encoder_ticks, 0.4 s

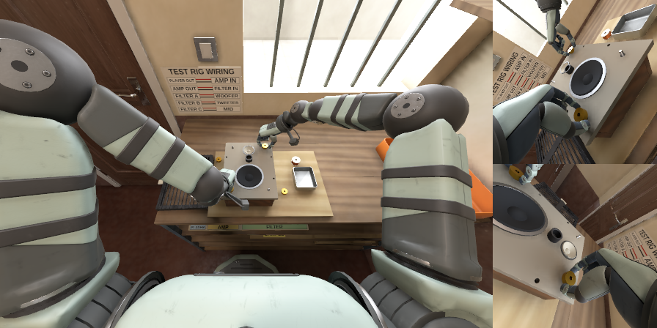R joints 120 14 24 79 -10 -34 -71, 574 -78 126, 0 0 -100, 26 97 0, 14, tips 12 22 104, 13 59 105, 5 38 53, -8 35 47. L joints 137 4 50 140 48 25 24, 379 55 126, -1 1 -100, -98 19 1, 15, tips 13 -21 104, 14 -58 106, 5 -38 52, -8 -36 47. Torso joints 753. Base. Head 0 55. Camera 126 -1 635, 57 0 -82, 0 -100 0
3413,2212,2317,2948,1931,1662,1244,14,12,22,104,13,59,105,5,38,53,-8,35,47,3611,2089,2611,3646,2598,2331,2325,15,13,-21,104,14,-58,106,5,-38,52,-8,-36,47,753,0,0,2048,2049,2674

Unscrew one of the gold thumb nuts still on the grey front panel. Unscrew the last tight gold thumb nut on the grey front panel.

3487,2207,2349,3125,2104,1975,1536,13,12,22,104,13,57,105,5,38,53,-8,35,48,3524,2383,2573,3621,2374,2287,1591,16,13,-20,104,13,-59,105,5,-38,57,-8,-35,51,753,0,0,2048,2049,2673
